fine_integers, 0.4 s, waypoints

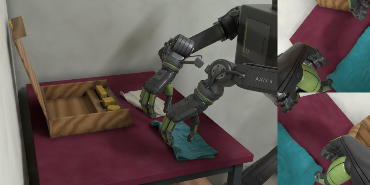R 461 92 62, -4 0 -100, 92 39 -4, 36, tips 15 22 124, 21 72 125, 4 72 125, -12 73 122, -27 75 109. L 447 271 63, -3 -1 -100, -97 24 3, 36, tips 15 -22 124, 21 -72 125, 4 -73 125, -12 -73 121, -27 -75 109. Base. Camera 739 1093 546, -19 -91 -37, -98 20 1
46115,9238,6242,-17190,-25930,341,3565,1518,2163,12402,2108,7226,12521,424,7232,12496,-1238,7301,12165,-2735,7525,10944,44733,27124,6251,19142,-24504,-243,3558,1519,-2175,12417,2065,-7206,12541,401,-7260,12514,-1250,-7314,12136,-2746,-7474,10891,0,0,0

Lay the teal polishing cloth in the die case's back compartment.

46347,9131,5111,-17074,-26001,371,2996,1568,3013,12302,2108,6826,12471,426,7085,12494,-1238,7001,12165,-2735,7225,10944,44769,26958,5235,19291,-24370,-233,2932,1569,-2975,12317,2065,-6756,12491,401,-7060,12514,-1250,-7014,12136,-2746,-7174,10891,0,7,-4
